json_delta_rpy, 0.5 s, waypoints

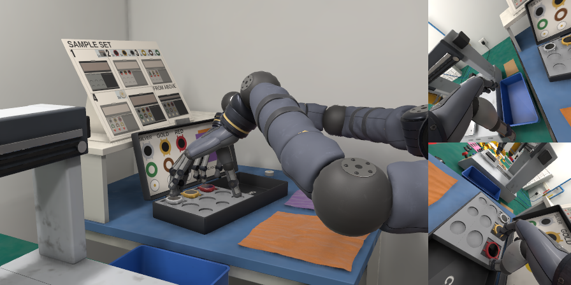R 560 -473 85, 7 -5 -100, 67 74 1, 50, tips 15 14 124, 24 80 125, 6 79 126, -10 40 66, -21 39 60. L 573 -87 165, 0 0 -100, -97 26 0, 96, tips 15 12 123, 21 -106 124, 4 -106 125, -13 -107 122, -28 -104 102. Base. Camera 584 754 432, -3 -98 -20, -100 3 0

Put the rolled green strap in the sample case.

{"right": {"position": {"x": -126.3, "y": -90.8, "z": 17.0}, "rotation": {"roll": 3.8, "pitch": 0.6, "yaw": -29.1}, "grip": 0.60, "thumb": {"thumb_x": 0.0, "thumb_y": -3.7, "thumb_z": 0.0}, "index": {"index_x": 0.0, "index_y": 3.4, "index_z": 0.0}, "middle": {"middle_x": 0.0, "middle_y": 3.7, "middle_z": 0.0}, "ring": {"ring_x": 0.0, "ring_y": 0.3, "ring_z": -0.4}, "little": {"little_x": 0.2, "little_y": 0.0, "little_z": 0.1}}, "left": {"position": {"x": -0.4, "y": -0.2, "z": 0.3}}}
